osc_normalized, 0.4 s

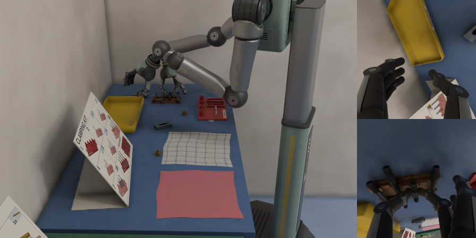R 588 -125 876, -23 31 -92, -92 -37 11, 7, tips 0 -17 144, 23 81 144, 0 8 146, -23 81 144. L 567 267 1053, 60 3 -80, -79 18 -58, 50, tips 0 34 145, 23 -33 147, 0 -33 147, -23 -33 147. Base. Camera -332 1691 1699, 39 -81 -43, -90 -43 -2

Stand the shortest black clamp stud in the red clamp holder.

[0.001, 0.002, 0.161, 0.000, 0.000, 0.000, 1.00, 0.000, 0.025, -0.016, 0.000, -0.021, 0.007, 0.000, -0.035, -0.025, 0.000, -0.021, 0.007, 0.000, 0.000, 0.000, 0.000, 0.000, 0.000, 0.20, 0.000, 0.000, 0.000, 0.000, 0.000, 0.000, 0.000, 0.000, 0.000, 0.000, 0.000, 0.000, 0.000, 0.000, 0.000]
